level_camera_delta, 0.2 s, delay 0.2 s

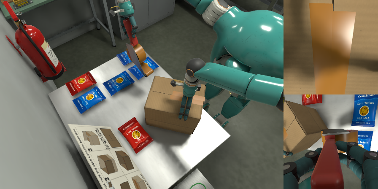R -78 637 726, 16 89 -43, -58 44 69, 16, tips 0 -17 145, 12 15 146, -12 16 146. L 176 793 442, 1 100 -2, 28 1 96, 126, tips 0 103 125, 12 -103 128, -12 -102 128. Base. Camera 987, -4 86 52, 100 4 0

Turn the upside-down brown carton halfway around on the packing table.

R500499500500500500485t500527486i500476488m500473487 L483503478504564501500t500496503i500505504m500504503 B500500500
